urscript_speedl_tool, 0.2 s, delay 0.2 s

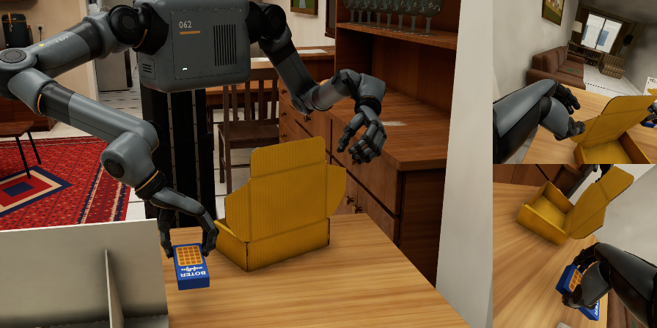R -131 486 987, 4 98 -18, 97 0 23, 53, tips 16 13 124, 27 82 125, 6 82 125, -15 79 121. L 230 358 1228, -66 62 -43, -53 2 85, 25, tips 17 -26 124, 25 -68 124, 6 -68 125, -15 -68 121. Base. Camera 589, -1 30 95, 100 3 0

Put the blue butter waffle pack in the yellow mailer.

speedl(in_tool([0.203, 0.046, -0.061, -0.05, -0.02, -0.33]), a=5) # right
rq_move(155) # right
set_thumb([0.000, 0.000, 0.000]) # right
set_index([0.000, 0.000, 0.000]) # right
set_middle([0.000, 0.000, 0.000]) # right
set_ring([0.000, 0.000, 0.000]) # right
speedl(in_tool([0.000, 0.000, 0.000, 0.00, 0.00, 0.00]), a=5) # left
rq_move(187) # left
set_thumb([0.000, 0.000, 0.000]) # left
set_index([0.000, 0.000, 0.000]) # left
set_middle([0.000, 0.000, 0.000]) # left
set_ring([0.000, 0.000, 0.000]) # left
set_base([0.000, 0.000, 0.00])
